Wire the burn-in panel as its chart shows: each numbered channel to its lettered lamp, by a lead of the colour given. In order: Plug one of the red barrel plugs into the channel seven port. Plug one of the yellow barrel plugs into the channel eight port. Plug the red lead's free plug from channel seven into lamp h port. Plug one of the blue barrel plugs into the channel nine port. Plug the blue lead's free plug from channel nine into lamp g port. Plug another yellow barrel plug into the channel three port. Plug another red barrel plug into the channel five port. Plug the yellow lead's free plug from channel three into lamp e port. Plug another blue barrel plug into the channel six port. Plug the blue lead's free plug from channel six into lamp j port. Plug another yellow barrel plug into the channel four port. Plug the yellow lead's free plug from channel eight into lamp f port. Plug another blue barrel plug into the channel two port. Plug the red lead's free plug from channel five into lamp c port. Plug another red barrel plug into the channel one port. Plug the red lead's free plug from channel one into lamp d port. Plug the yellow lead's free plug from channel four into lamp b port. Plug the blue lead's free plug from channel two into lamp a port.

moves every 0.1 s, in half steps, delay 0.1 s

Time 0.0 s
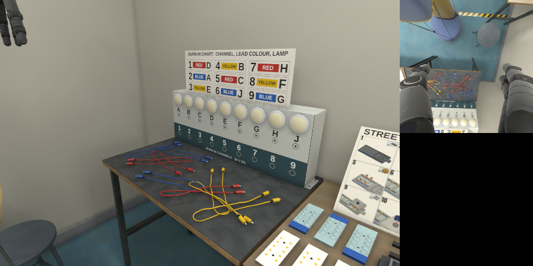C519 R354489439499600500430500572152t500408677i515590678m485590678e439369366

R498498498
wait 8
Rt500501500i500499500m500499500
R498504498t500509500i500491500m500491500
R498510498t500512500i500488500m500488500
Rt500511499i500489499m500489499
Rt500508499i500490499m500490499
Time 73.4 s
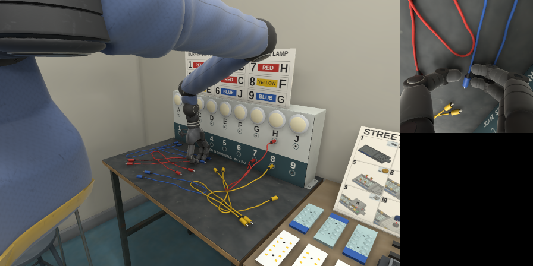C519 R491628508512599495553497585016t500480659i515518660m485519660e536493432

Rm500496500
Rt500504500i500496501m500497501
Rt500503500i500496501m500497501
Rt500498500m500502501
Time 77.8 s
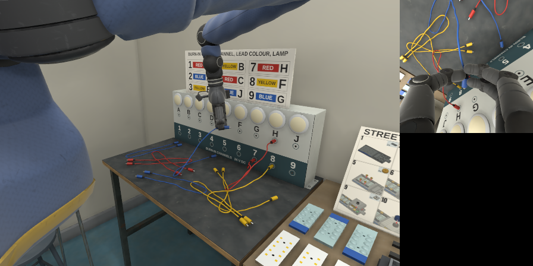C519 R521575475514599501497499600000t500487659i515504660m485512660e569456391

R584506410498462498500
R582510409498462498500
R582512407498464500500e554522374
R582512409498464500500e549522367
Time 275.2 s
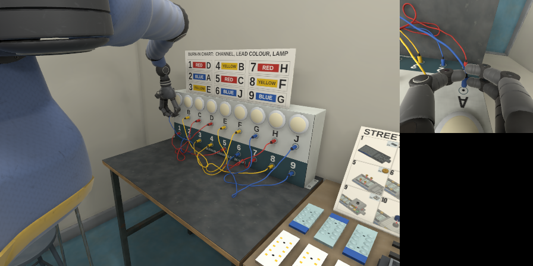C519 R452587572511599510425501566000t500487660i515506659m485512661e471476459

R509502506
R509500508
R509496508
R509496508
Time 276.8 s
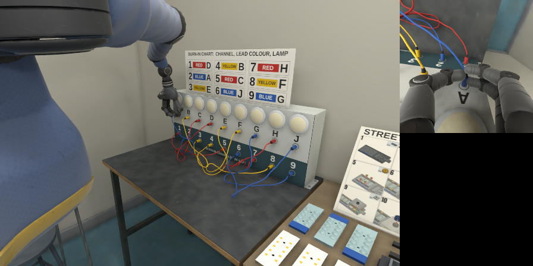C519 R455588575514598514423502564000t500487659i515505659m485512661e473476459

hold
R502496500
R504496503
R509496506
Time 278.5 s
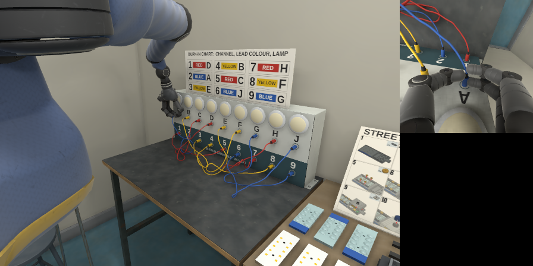C519 R456588575517597517422502563008t500484659i515514659m485515660e473476459

Rt500497500i500504501m500503500
hold
R495496495t500497500i500503500m500503500
R480492478t500494500i500506500m500506500
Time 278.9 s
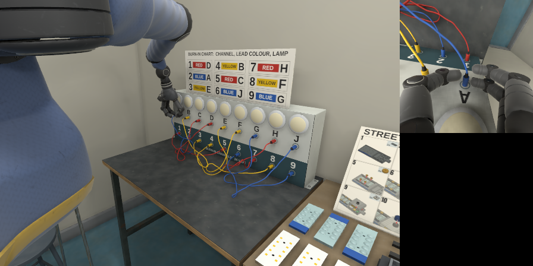C519 R456588575517597517422502563019t500479659i515520660m485520660e473476459

R463486459
R450476430
R452466408e558458484
R484456397500500500500e578444474
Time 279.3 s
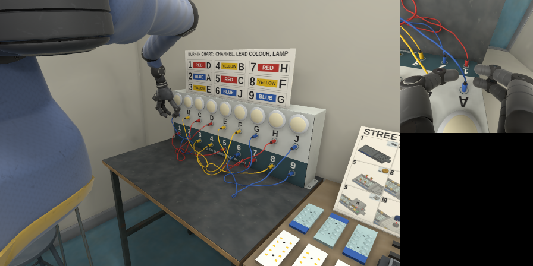C519 R447584562517597518422502563030t500473659i515526660m485525660e485468456

R522452394502500498500
R555454398505502495500
R574454408508504491500
R581456413512506490500e595456447
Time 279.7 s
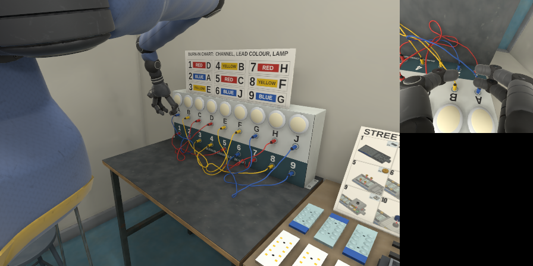C519 R457574541522595524423502564030t500473659i515526660m485525660e508455446

R581454413514506488500e590456443
R580454411515506486500e580458444
R579454413515506484500e571462444
R579456413515506484500e563462445
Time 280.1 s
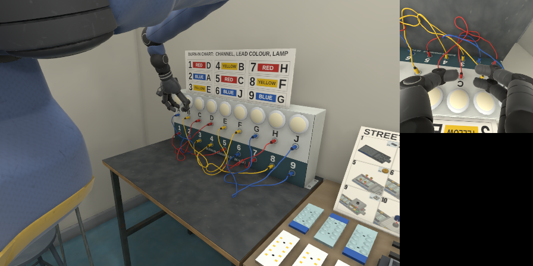C519 R475565523531588535426500567030t500473659i515526660m485525660e527445433

R581456413515506484500e560462442
R581456415513506484500e558466442
R576460419511506486500e551466442
R561464432508504489500e528446450
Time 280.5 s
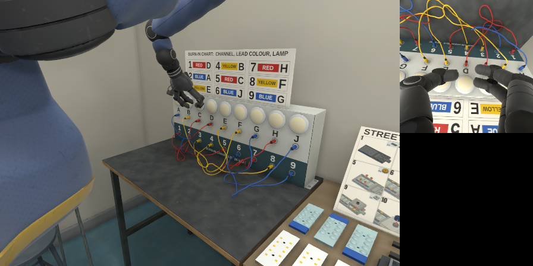C519 R491556507540581542428499569030t500473659i515526660m485525660e539436419

R546472450505504493500e503430460
R528480469e490442476
R513488482e492466486
R505494493e497486493
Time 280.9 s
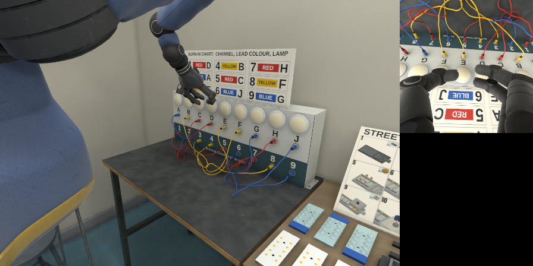C519 R500551498544578545429500570030t500473659i515526660m485525660e539424413

R500498498500500498500
hold
hold
hold
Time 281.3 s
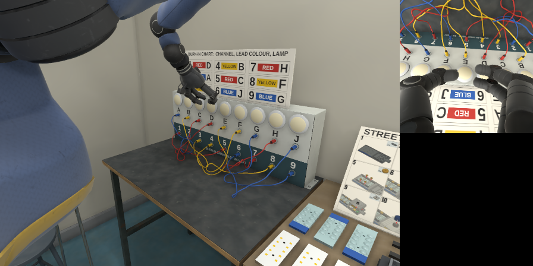C519 R501552498545577545429500571030t500473659i515526660m485525660e538423413

hold
R496496499
R496496501
hold
hold
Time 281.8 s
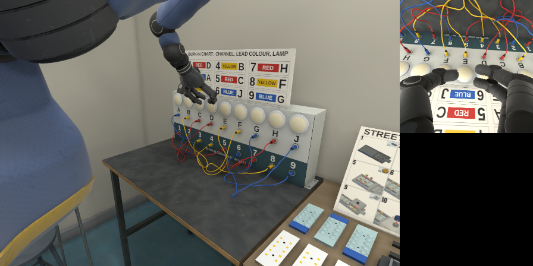C519 R501551498545577545429500571030t500473659i515526660m485525660e538423413

hold
R495518495500500502500
R493544493495500503500
R495568493485500514500
R499582496473498525500e551564487
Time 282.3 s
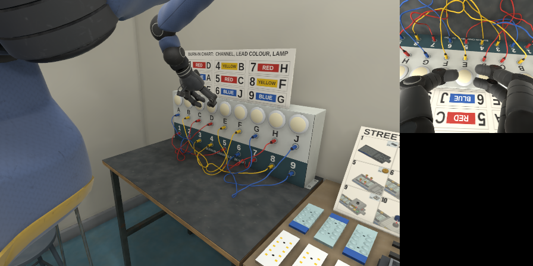C519 R500558497543580542429500570030t500473659i515526660m485525660e540429415

R511586506465496534500e564572475
R527580521462496538500
R545562543465496536500e556598484
R556540557472498529500e535588498
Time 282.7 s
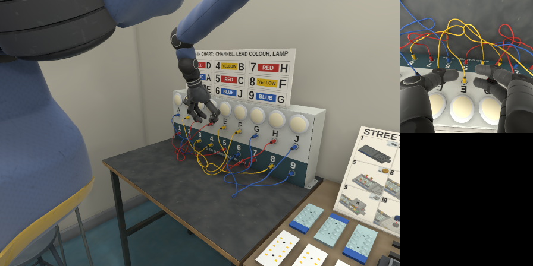C519 R505578502518597518427501569030t500473659i515526660m485525660e551445412

R555522553485500517500e511552508
R541506542
R524498525
R512496510
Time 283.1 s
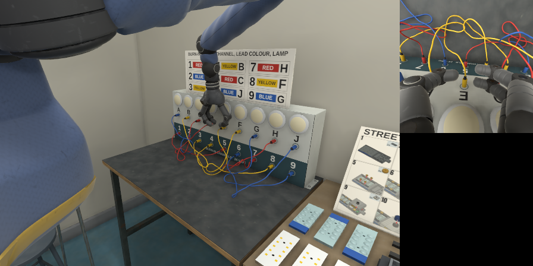C519 R514582510510599510427501569030t500473659i515526660m485525660e552452413

hold
R500498500
hold
hold
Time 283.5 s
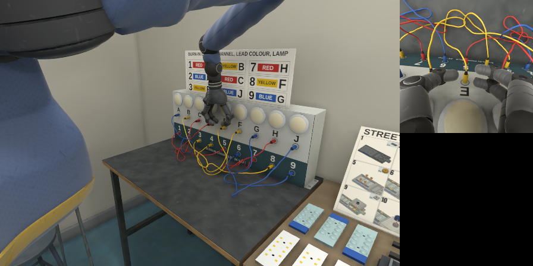C519 R515582511511599511427500569030t500473659i515526660m485525660e552452413

R501510504t500506500i500496500m500496500
R506524509502498498500i500495500m500495500
R508528510i500495500m500495500
R507520507500500498500t500499500i500499500m500499500
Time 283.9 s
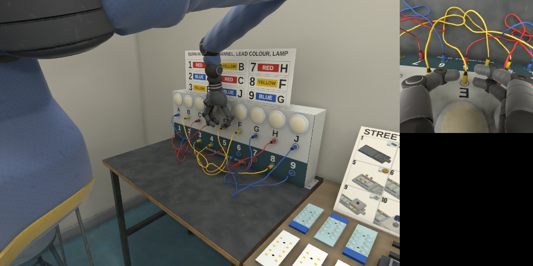C519 R517586513511599511427500568022t500478659i515522660m485522660e552455414

R502510502t500502498i500498499m500498499
R498504500t500498500m500499500
Rt500502499i500496499m500496499
Rt500501501i500498501m500499501
